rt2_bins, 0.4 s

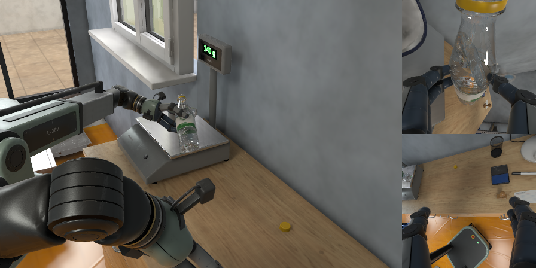R 545 38 386, 24 61 -76, 73 -63 -28, 126, tips 0 -75 146, 12 74 147, -12 74 147. L 299 733 193, 97 -5 -25, 21 -42 88, 53, tips 0 39 145, 12 -31 146, -12 -31 146. Camera 651 -339 788, -23 84 -49, 96 27 1

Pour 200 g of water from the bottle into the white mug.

0 128 128 128 128 128 128 0 128 128 128 128 128 128 128 128 128 127 129 128 125 127 129 179 128 128 128 128 128 128 128 128 128
